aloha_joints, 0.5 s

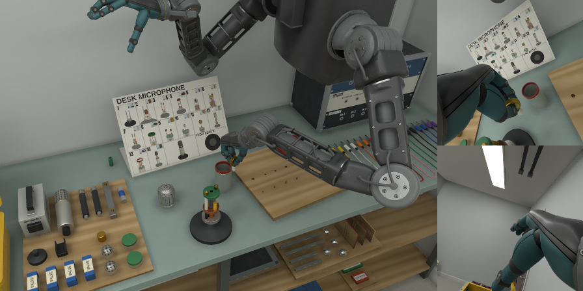R joints 36 15 -29 128 -6 -67 44, 583 -62 629, 76 30 -57, 61 -7 79, 96, tips 15 -12 123, 21 106 124, 4 106 125, -13 107 122. L joints 12 50 -55 132 43 -54 -10, 290 55 210, 2 -5 -100, -29 96 -5, 5, tips 15 -36 124, 24 -57 125, 6 -56 125, -10 -42 56. Torso joints 602. Base. Camera 734 885 1009, -33 -71 -62, -91 41 2
[0.207, 0.870, -0.960, 2.304, 0.754, -0.935, -0.181, 0.05, 0.015, -0.036, 0.124, 0.024, -0.057, 0.125, 0.006, -0.056, 0.125, -0.010, -0.042, 0.056, 0.627, 0.261, -0.508, 2.226, -0.104, -1.169, 0.770, 1.00, 0.015, -0.012, 0.123, 0.021, 0.106, 0.124, 0.004, 0.106, 0.125, -0.013, 0.107, 0.122, 0.602, 0.000, 0.000, 0.000]

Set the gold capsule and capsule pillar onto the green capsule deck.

[0.410, 0.942, -0.836, 2.172, 1.171, -0.989, -0.400, 0.00, 0.017, -0.049, 0.119, 0.022, -0.049, 0.122, 0.005, -0.049, 0.122, -0.010, -0.042, 0.056, 0.628, 0.261, -0.508, 2.226, -0.102, -1.170, 0.769, 1.00, 0.015, -0.012, 0.123, 0.021, 0.106, 0.124, 0.004, 0.106, 0.125, -0.013, 0.107, 0.122, 0.601, 0.000, 0.000, 0.000]
